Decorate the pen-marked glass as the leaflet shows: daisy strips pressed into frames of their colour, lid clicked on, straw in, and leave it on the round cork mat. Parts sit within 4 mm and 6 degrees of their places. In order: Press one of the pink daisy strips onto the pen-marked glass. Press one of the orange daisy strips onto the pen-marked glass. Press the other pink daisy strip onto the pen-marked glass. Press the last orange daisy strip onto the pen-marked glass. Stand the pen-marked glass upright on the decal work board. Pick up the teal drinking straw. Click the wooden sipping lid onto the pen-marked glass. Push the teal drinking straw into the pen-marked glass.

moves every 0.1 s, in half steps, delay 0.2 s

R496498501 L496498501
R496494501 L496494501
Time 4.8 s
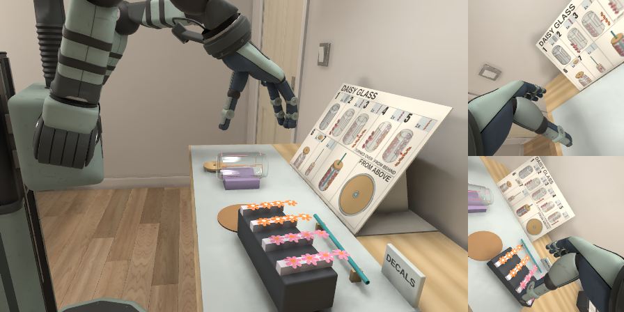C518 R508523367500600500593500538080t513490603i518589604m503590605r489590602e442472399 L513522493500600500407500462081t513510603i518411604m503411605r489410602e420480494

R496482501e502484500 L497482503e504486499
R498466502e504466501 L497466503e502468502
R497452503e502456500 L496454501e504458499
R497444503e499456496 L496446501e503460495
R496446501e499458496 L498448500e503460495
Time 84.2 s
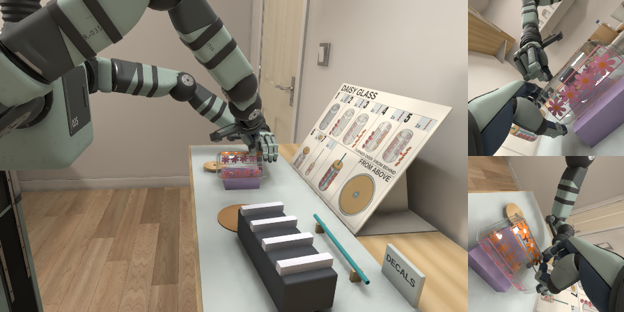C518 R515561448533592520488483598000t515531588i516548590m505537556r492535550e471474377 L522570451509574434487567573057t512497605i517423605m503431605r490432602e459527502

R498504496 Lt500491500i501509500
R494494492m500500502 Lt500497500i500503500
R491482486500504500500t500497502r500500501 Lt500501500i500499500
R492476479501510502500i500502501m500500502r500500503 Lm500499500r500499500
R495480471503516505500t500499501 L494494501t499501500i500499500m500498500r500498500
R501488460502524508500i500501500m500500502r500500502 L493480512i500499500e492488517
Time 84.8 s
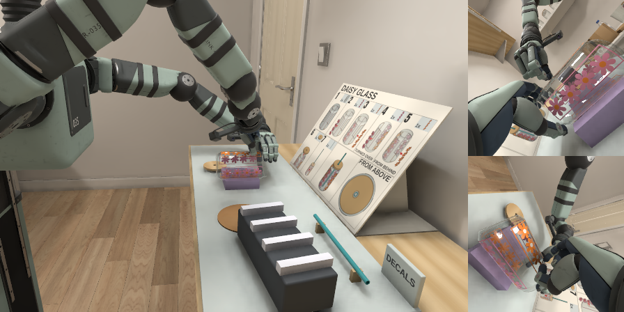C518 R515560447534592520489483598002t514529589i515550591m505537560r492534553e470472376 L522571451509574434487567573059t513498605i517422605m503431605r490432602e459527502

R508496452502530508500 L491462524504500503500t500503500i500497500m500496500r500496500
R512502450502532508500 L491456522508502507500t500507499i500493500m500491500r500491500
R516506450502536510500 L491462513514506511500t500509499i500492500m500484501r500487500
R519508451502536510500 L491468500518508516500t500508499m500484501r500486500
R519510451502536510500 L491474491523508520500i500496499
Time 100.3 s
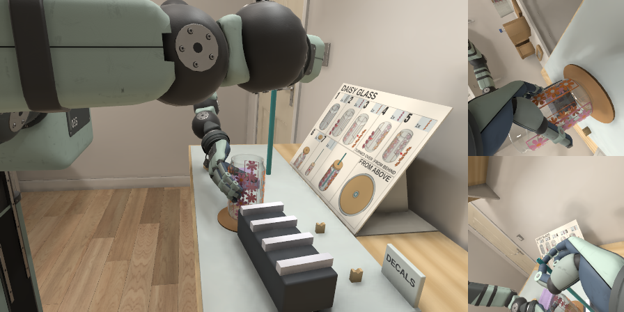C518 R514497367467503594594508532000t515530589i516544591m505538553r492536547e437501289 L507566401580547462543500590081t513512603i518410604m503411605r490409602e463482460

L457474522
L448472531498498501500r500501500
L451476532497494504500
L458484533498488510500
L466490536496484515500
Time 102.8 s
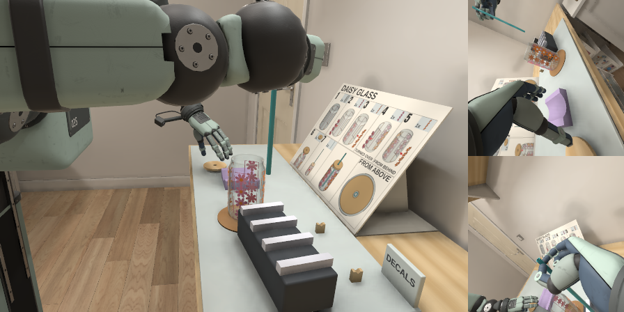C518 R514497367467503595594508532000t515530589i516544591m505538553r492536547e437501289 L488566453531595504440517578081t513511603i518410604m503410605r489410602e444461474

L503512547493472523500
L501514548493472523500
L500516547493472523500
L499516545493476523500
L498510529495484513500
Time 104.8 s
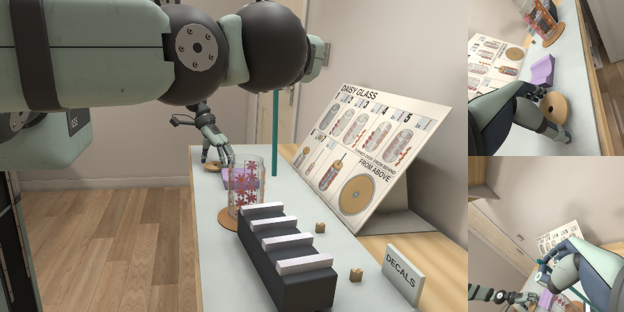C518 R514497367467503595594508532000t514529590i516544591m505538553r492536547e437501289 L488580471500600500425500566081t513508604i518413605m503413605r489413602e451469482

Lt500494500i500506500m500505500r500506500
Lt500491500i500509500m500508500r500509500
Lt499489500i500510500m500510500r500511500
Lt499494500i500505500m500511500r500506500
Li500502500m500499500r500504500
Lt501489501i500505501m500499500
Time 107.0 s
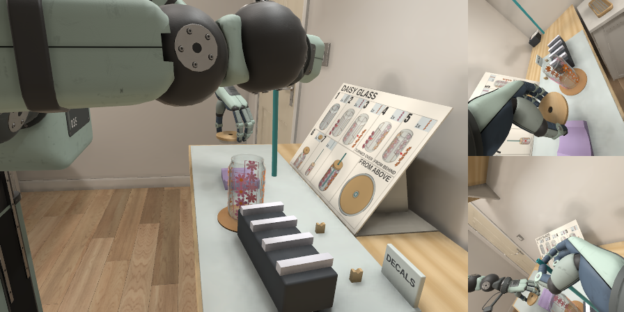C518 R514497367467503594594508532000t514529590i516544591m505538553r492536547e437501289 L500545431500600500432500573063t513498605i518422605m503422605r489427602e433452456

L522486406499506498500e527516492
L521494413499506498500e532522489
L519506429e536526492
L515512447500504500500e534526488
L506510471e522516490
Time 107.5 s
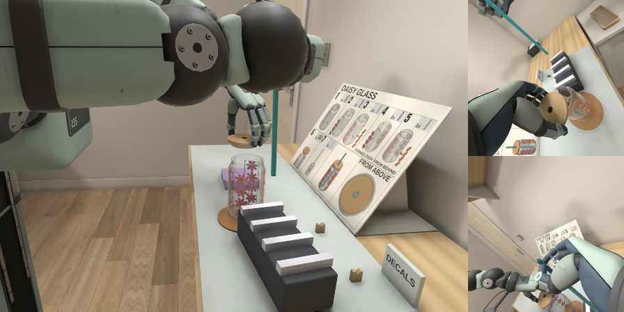C518 R514497367467503595594508532000t514530590i516544591m505538553r492536547e437501289 L507541406500600500436500577063t513498605i518422605m503422605r489427602e437455454

hold
hold
hold
hold
hold
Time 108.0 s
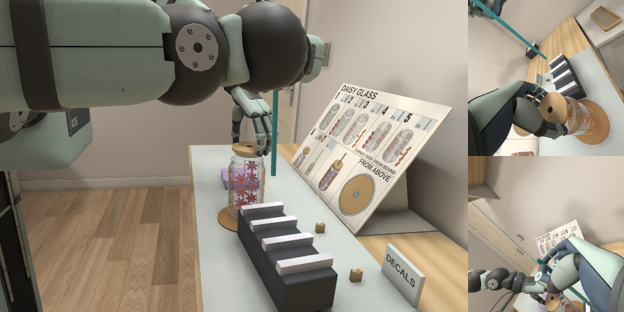C518 R514497367467503594594508532000t514530590i516544591m505538553r492536547e437501289 L508543401500600500437500578063t513498605i518422605m503422605r489427602e441458452

L496506502
L495514503
L495516503
L497512504
L499508503
L498506501
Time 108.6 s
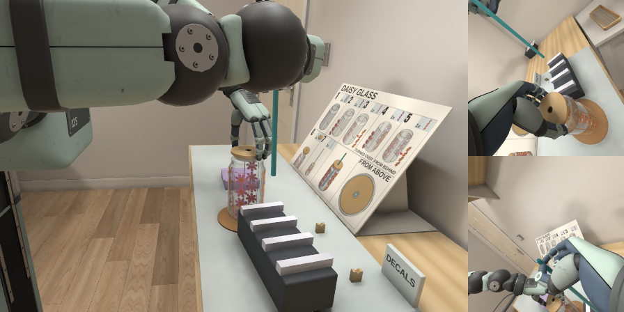C518 R514497367467503595594508532000t514530590i516544591m505538553r492536547e437501289 L508545401500600500437500578063t513498605i518422605m503422605r489427602e442459452

hold
hold
L497500504
hold
Lt499486500i499508500m500503500r501501500
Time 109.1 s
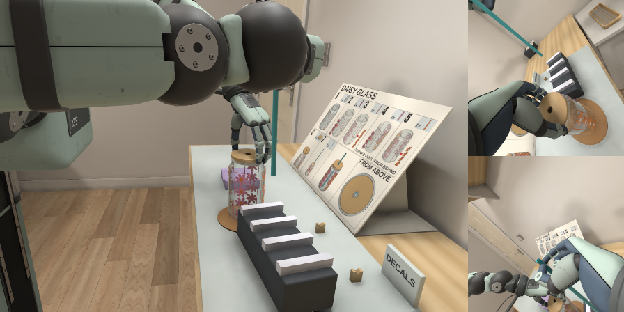C518 R514497367467503594594508532000t514530590i516544592m505538553r492536547e437501289 L508547401500600500437500578063t513498605i518423605m503422605r489427602e443459451

Lt500495500i500503500m500501500r500501500
Lt500501500i500499500m500499500r500499500
hold
Lt500501500i500499500m500499500r500499500
Lm500499500r500498500
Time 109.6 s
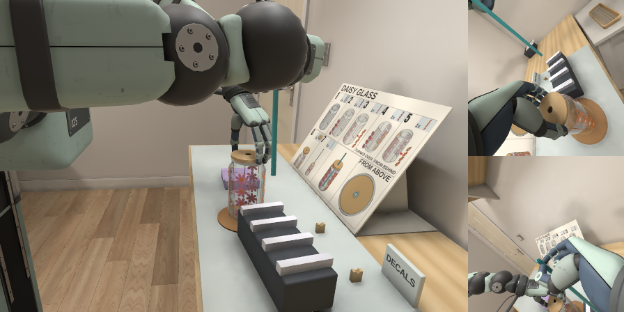C518 R514497367467503595594508532000t514530590i516544592m505538553r492536547e437501289 L508547401500600500437500578065t513499604i518421605m503421605r489427602e443459451

Lt500503500i500497500m500497500r500496500
Lt500506500i500494500m500494500r500492500
Li500495500m500495500r500491500
Lm500498500r500492500
L498498501r500496500
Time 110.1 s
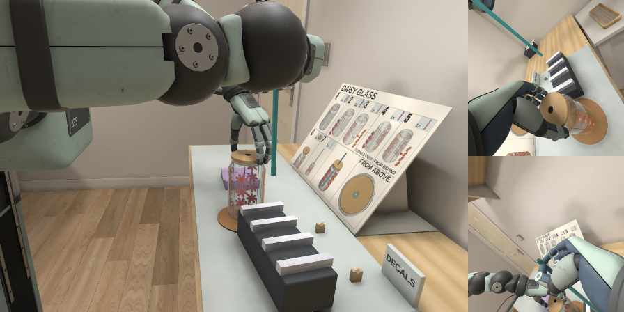C518 R514497367467503595594508532000t514530590i516544592m505538553r492536547e437501289 L508547401500600500437500578073t513503604i518417605m503418605r489422602e443459451

L498494501i500501500
L496490502t499500500
L497482504
L495480504
L497486504
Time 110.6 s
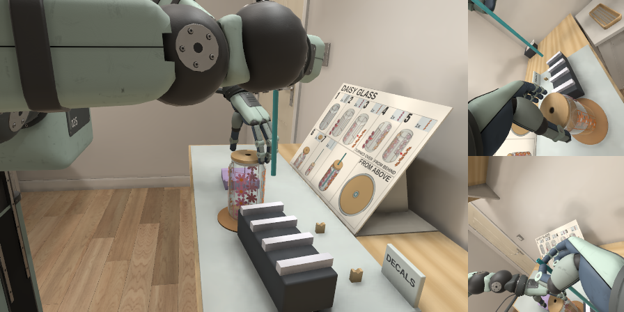C518 R514497367467503595594508532000t514530590i516544592m505538553r492536547e437501289 L508546401500600500437500578078t513506604i518416605m503416605r489415602e443459452

hold
hold
hold
L496494502t500496500i500505500m500504500r500504500
L496490502t500492500i500509500m500507500r500508500
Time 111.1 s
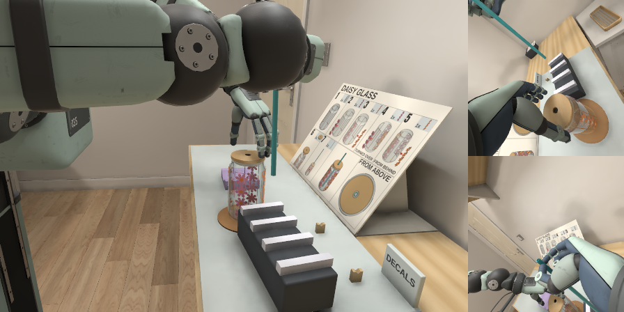C518 R514497367467503595594508532000t514530590i516544592m505538553r492536547e437501289 L508544401500600500437500578078t512506604i518416605m503416605r489415602e441458452

Lt500490500i500511500m500510500r500510500
Lt500489500i500511500m500511500r500511500
Lt500489500i500506500m500512500r500511500
Lt500495500i500506500m500505500r500505500
Lt500496500m500505500r500504500
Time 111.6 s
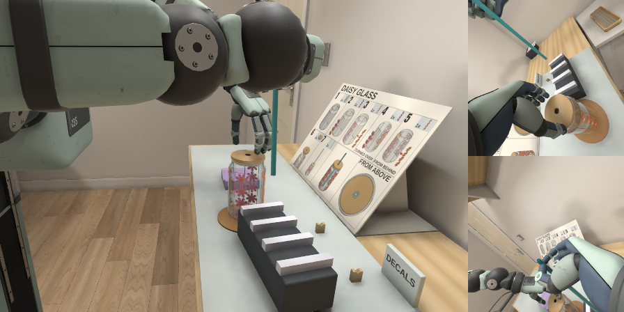C518 R514497367467503594594508532000t514530590i516544592m505538553r492536547e437501289 L508542401500600500437500578055t513495605i518429605m503427605r489427602e441458452

L497502504t500499500i500502500m501500500
L497504504t500493500i500504500m500503500
L498506501t500498500i500501500m500501500
L498508501t500496500i500503500m500502500
L498510501t500501500i500499500m501500500
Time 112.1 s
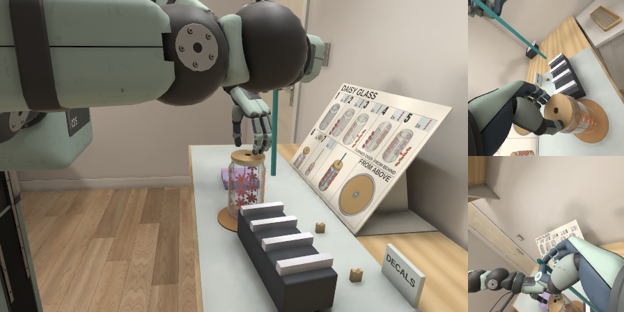C518 R514497367467503595594508532000t514530590i516544592m505538553r492536547e437501289 L508543401500600500437500578042t513488605i518434605m503433605r489432602e441458452

L496512502m501500500
Rt502505498i501494497 L497512504m500499500
L497516504t500501500
L497520504
L497524504
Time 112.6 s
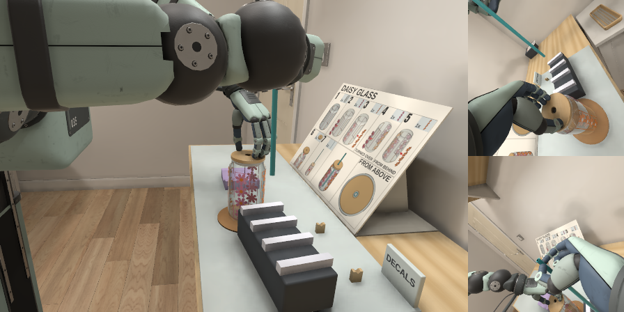C518 R513496367467503594594508532000t514530590i516544592m505538553r492536547e437501289 L508545401501600500437501578040t513487605i518434605m504434605r489432602e442459452

L497528504t500501500
L497530504t500501500i500498501
L495532504m499498501
Li500497501
L496534506t500500501i500496501
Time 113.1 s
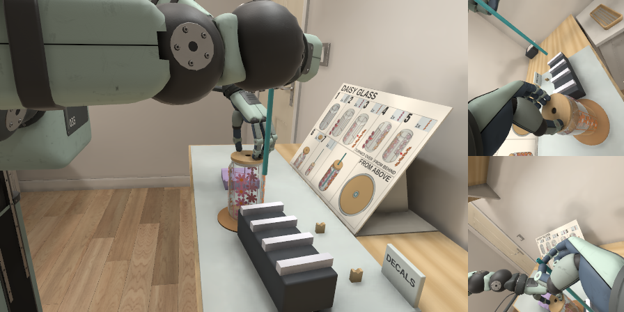C518 R513496367467503595594508532000t515530590i516544592m505538553r492536547e437500289 L508545401501600499437501578041t513489604i518435605m503434605r489432602e443459452

Lm500497501
Li500495501
R502500508e502508499 L496530506t500502501i500493501m500495501r500499500
R497502541503500501500e511502504 L494510510t500505501i500490500m500492501r500496500
R492504577e523490511 L492486515t500506501i500489500m500492501
R486502597504500500500e531474519 L487468528t500507500i500490499m500493500
R481500600504500500500e536466525 L479458543t500502500i500499500m500498500r500499500
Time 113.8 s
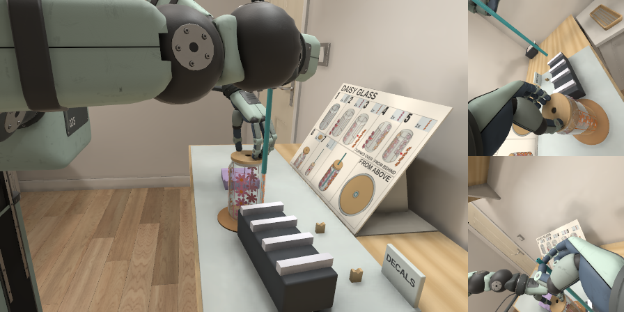C518 R513497370467502595594508532000t515530590i516544592m505538553r492536547e438501290 L508545401500600500437500578043t513488605i518433606m503431605r489431602e443459452

R479498592504500500500 L465466565t500499499i500504500m500502499
R481500582504500500500 L459476581m500504499
R486502569504502500500 L458486593m500503500
R492504557504502500500 L459494590
R495502536 L473498559i500501500
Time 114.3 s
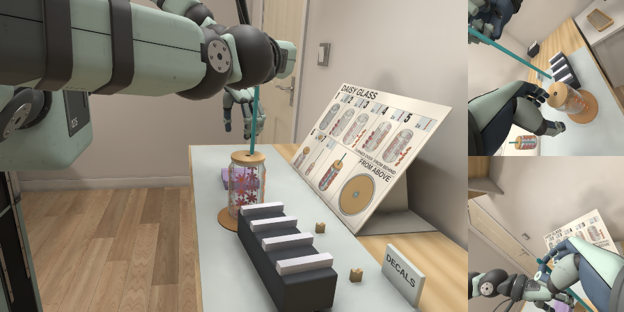C518 R510497395467498594594507533000t515530590i516544592m505538553r492536547e447493296 L502538415500600500437500578052t513492605i518428605m503428605r489429602e434452461

R496500515 L488500521500500500500
L496500502
hold
hold
hold
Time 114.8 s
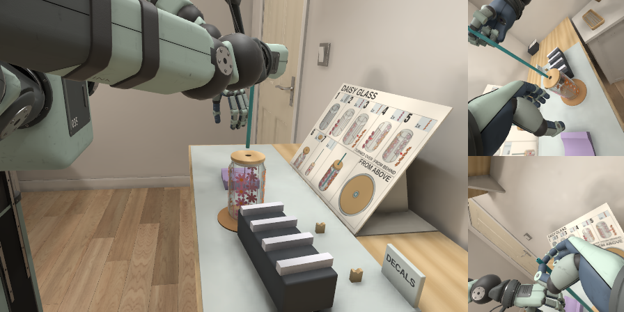C518 R509498403468497595594506532000t515530590i516544592m505538553r492536547e452490300 L496537427500600500437500578050t513492604i518429605m503429606r489429602e428450469

hold
hold
R496500502
R495500503
hold
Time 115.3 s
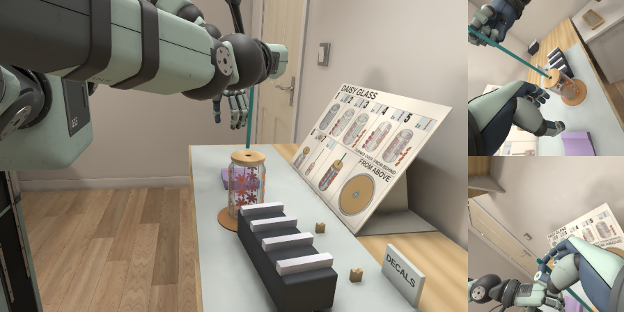C518 R509498403468497595594506532000t515530590i516544592m505538553r492536547e452490300 L497537427500600500437500578050t513492604i518429605m503429606r489429602e428450469

hold
hold
R499500498
R501504493
R499508494
R497508499
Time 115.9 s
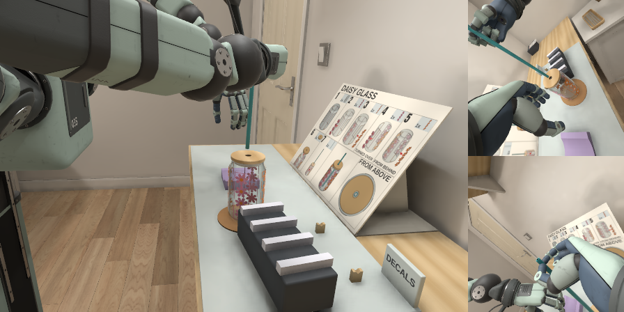C518 R509498403468497595594506532000t515530590i516544592m505538553r492536547e451490300 L497537427500600500437500578050t513492604i518429605m503429606r489429602e428450469

R496510502
R497510504
R496512502
R496512502
R498514501
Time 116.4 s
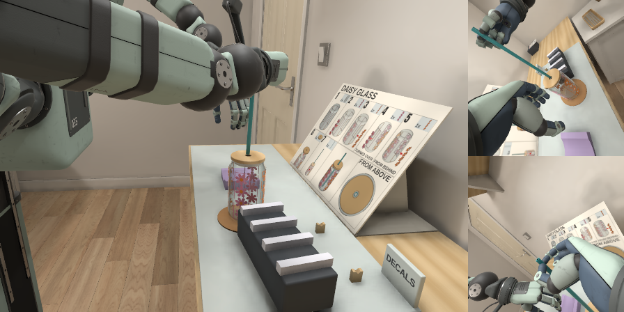C518 R509501402468497595594506532000t515530590i516544592m505538553r492536547e452492299 L497537427500600500437500578050t513492604i518429605m503429606r489429602e428450469

R496514502
R496508502
hold
hold
R496528502
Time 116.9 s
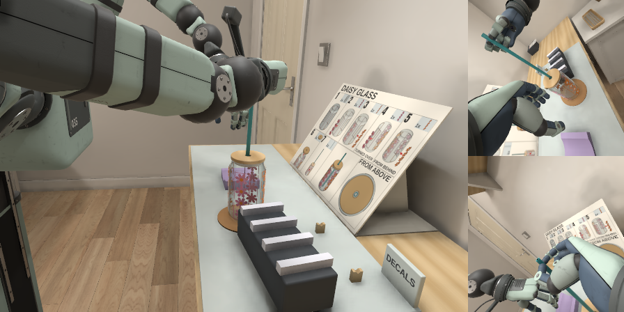C518 R509504402468497595594506532000t515530590i516544592m505538553r492536547e452493299 L497537427500600500437500578050t513492604i518429605m503429606r489429602e428450469

R496560502
R496582502499500498500
R494590501t500505498i502494496
R494582501
R494568501
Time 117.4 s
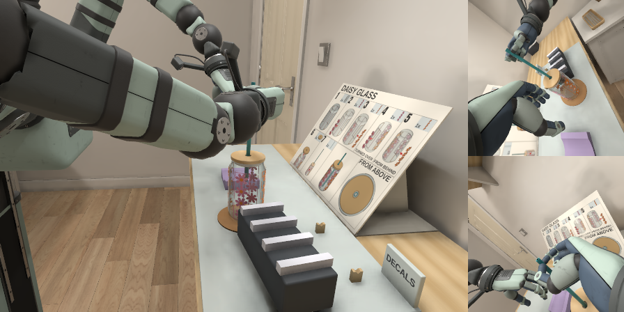C518 R509518402468497595594506532000t515530590i516544592m505538553r492536547e455496300 L497537427500600500437500578050t513492604i518429605m503429606r489429602e428450469

R495546503
R496526502
R498510501
hold
R497500504
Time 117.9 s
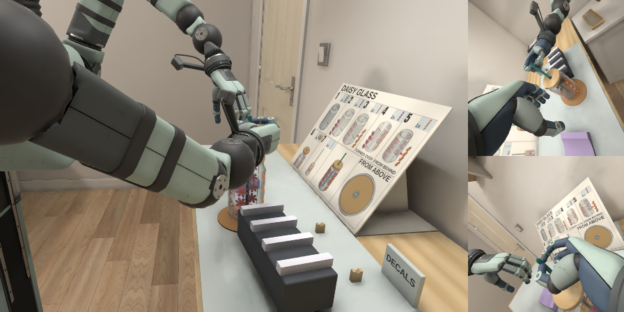C518 R508532402468497595594505532000t515530590i519544592m505538553r492536547e460502302 L497537427500600500437500578050t513492604i518429605m503429606r489429602e428450469

hold
hold
R498500501499500503500
R499502503498500505500
R499508503498500505500
R499512503
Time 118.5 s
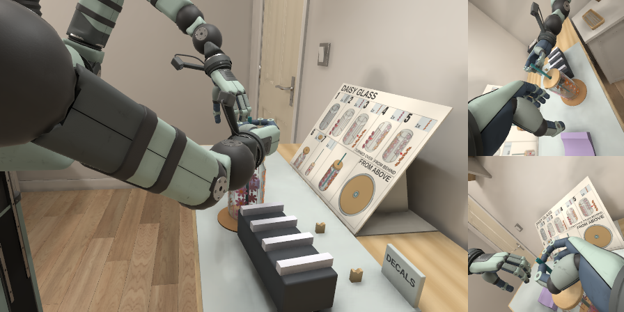C518 R508532402468497595594506532000t515530590i519544592m505538553r492536547e461503302 L497537427500600500437500578050t513492604i518429605m503429606r489429602e428450469

R496514502
R496512502
Rt501506498i498494496
hold
hold
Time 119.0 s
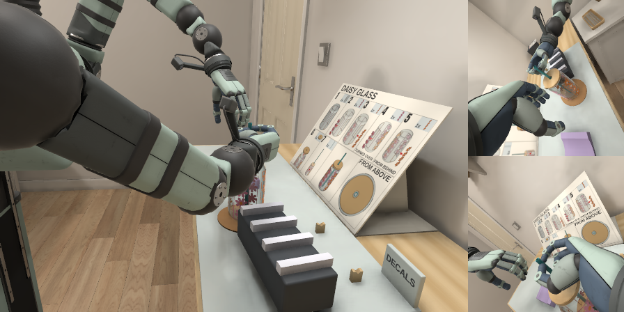C518 R509535402468497595594509532000t515530590i519544592m505538553r492536547e461503303 L497537427500600500437500578050t513492604i518429605m503429606r489429602e428450469

R497496504498500501500
R499494503497500504500
R499496503495500504500
R499498503495500504500
R497500504
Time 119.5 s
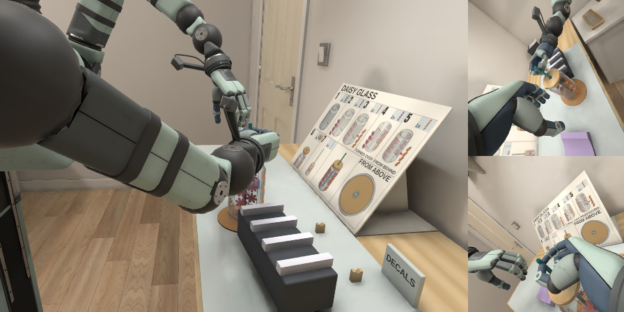C518 R509535402468498595594510532000t515530590i516544592m505538553r492536547e461503303 L497537427500600500437500578050t513492604i518429605m503429606r489429602e428450469

R497504504
hold
R498500501
hold
hold
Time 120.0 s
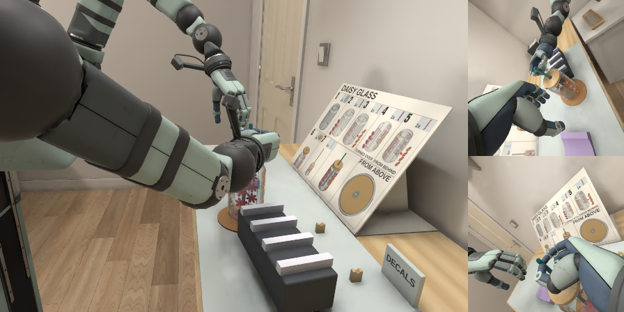C518 R509535403468499595594513532000t515530590i516544592m505538553r492536547e461502303 L497537427500600500437500578050t513492604i518429605m503429606r489429602e428450469

R496498500503500496500
R496496500504500494500
R496496500505500491500
R496496500505500491500
R496500502
hold
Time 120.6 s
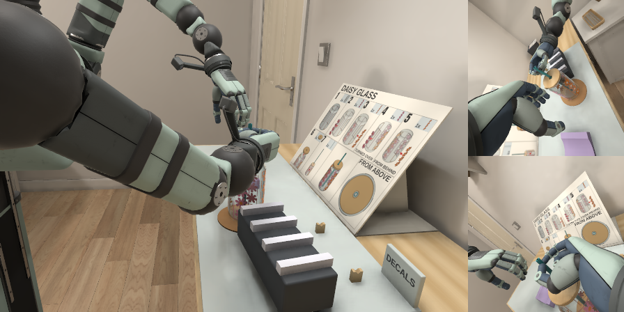C518 R509535402468498595594508532000t515530590i516544592m505538553r492536547e462503303 L497537427500600500437500578050t513492604i518429605m503429606r489429602e428450469

R496500502
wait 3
Rt500503499i500497499
Rt499500500i500499500
Rt500499500i500501500
hold
Rt500499499i500501499
Ri500501499
Rt500495500i500506500
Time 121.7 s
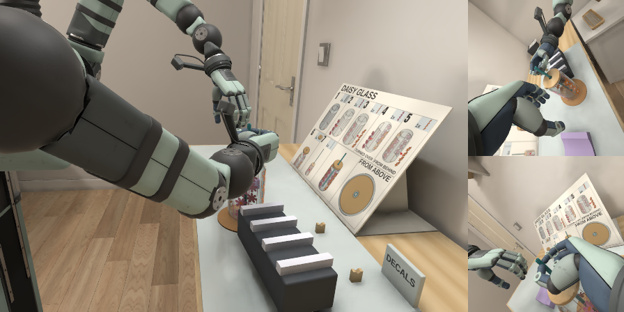C518 R508535402468497595594506532001t515528590i516546592m505538553r492536547e462504303 L497537427500600500437500578050t513492604i518429605m503429606r489429602e428450469

Rt500492500i499511500m500499504r500499504
Rt499490501i498513500m500498506r500498505
Rt499493501m500499506r500498507
Rt499497500m500500505
Rt500501500m500501504r500500503
Rr500500502
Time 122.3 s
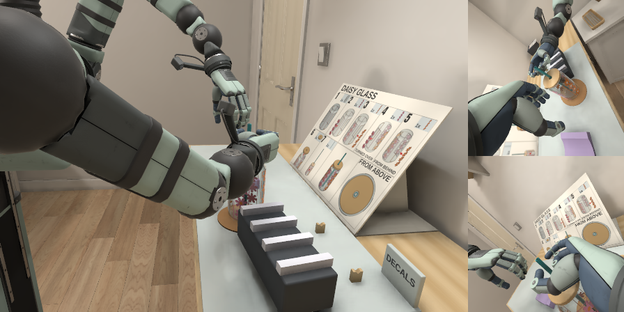C518 R508535402468497595594506532016t514518591i514558592m505536558r492534552e462504303 L497537427500600500437500578050t513492604i518429605m503429606r489429602e428450469

Rt500501500
hold
hold
R504496485
R511494466
R513490454
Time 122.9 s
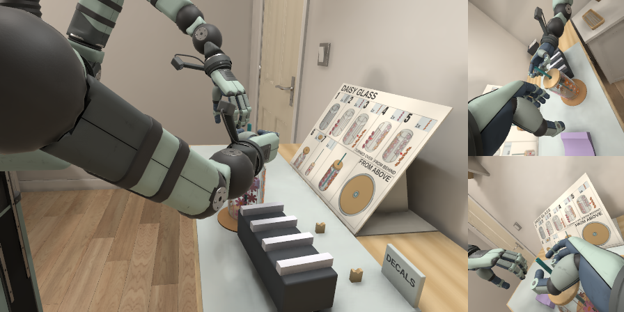C518 R508535402468497595594506532016t514519591i514560591m505537562r492533555e462504303 L497537427500600500437500578050t513492604i518429605m503429606r489429602e428450469

R514486451
R517480448
R517480448
R509486467
hold
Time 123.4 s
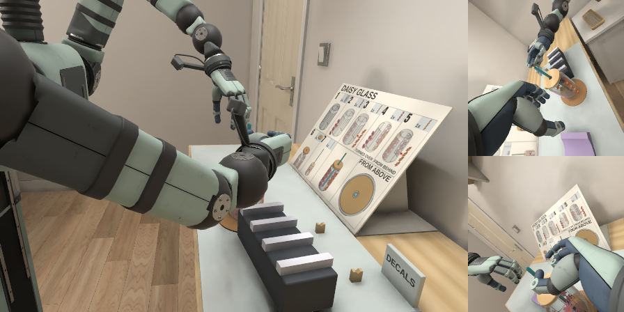C518 R513533390468497595594506532016t514519591i514560591m505537562r492533555e455504298 L497537427500600500437500578050t513492604i518429605m503429606r489429602e428450469

hold
hold
hold
hold
hold
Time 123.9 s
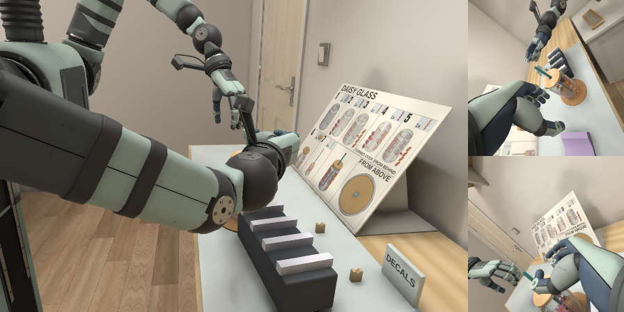C518 R514531386468497595594506532016t514519591i514560591m505537562r492533555e453504296 L497537427500600500437500578050t513492604i518429605m503429606r489429602e428450469

R498498501
hold
hold
hold
hold
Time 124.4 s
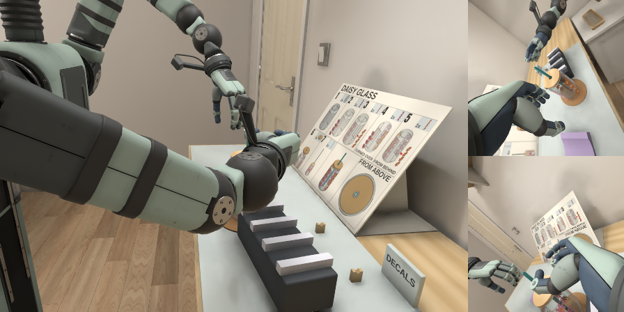C518 R514531385468497595594506532016t514519591i514560591m505537562r492533555e453504296 L497537427500600500437500578050t513492604i518429605m503429606r489429602e428450469

hold
